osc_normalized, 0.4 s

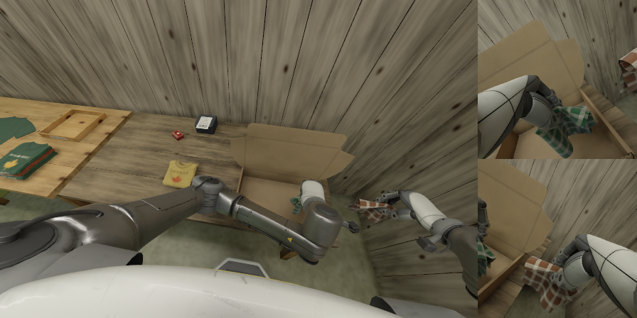R 406 -434 212, 31 14 -94, 95 -2 31, 2, tips 17 40 134, 25 59 136, 6 58 135, -12 56 132. L 425 -219 164, 23 -14 -96, -97 2 -23, 0, tips 18 -45 133, 25 -60 136, 7 -59 134, -11 -55 132. Base. Head 9 52. Camera 128 7 731, 61 10 -78, 15 -99 0

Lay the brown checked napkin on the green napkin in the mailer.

[0.000, 0.000, 0.000, 0.000, 0.000, 0.000, 1.00, 0.000, 0.000, 0.000, 0.000, 0.000, 0.000, 0.000, 0.000, 0.000, 0.000, 0.000, 0.000, -0.148, 0.007, -0.154, 0.002, 0.173, 0.000, 1.00, 0.000, 0.000, 0.000, 0.000, 0.000, 0.000, 0.000, 0.000, 0.000, 0.000, 0.000, 0.000, 0.000, 0.000, 0.000, 0.000, 0.000]
